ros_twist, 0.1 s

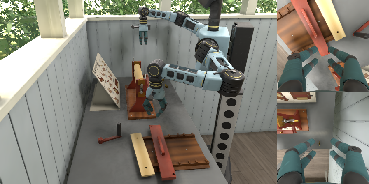R 543 -240 322, 0 0 -100, 38 -92 0, 38, tips 19 -28 131, 19 27 131, -19 27 131, -19 -27 131. L 271 489 166, 0 -1 -100, 100 -4 0, 25, tips 19 21 131, 19 -20 131, -19 -21 132, -19 21 132. Base. Camera 79 1365 705, 27 -86 -44, -95 -30 0

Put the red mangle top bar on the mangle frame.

right_twist: {linear: {x: 0.000, y: 0.000, z: 0.000}, angular: {x: 0.00, y: 0.00, z: 0.00}}
right_gripper: {position: 0.039}
right_thumb: {thumb_x: 0.000, thumb_y: 0.000, thumb_z: 0.000}
right_index: {index_x: 0.000, index_y: 0.000, index_z: 0.000}
right_middle: {middle_x: 0.000, middle_y: 0.000, middle_z: 0.000}
right_ring: {ring_x: 0.000, ring_y: 0.000, ring_z: 0.000}
left_twist: {linear: {x: -0.102, y: 0.166, z: -0.118}, angular: {x: -0.01, y: -0.01, z: 0.83}}
left_gripper: {position: 0.025}
left_thumb: {thumb_x: 0.000, thumb_y: 0.000, thumb_z: 0.000}
left_index: {index_x: 0.000, index_y: 0.000, index_z: 0.000}
left_middle: {middle_x: 0.000, middle_y: 0.000, middle_z: 0.000}
left_ring: {ring_x: 0.000, ring_y: 0.000, ring_z: 0.000}
cmd_vel: {linear: {x: 0.000, y: 0.000}, angular: {z: 0.00}}
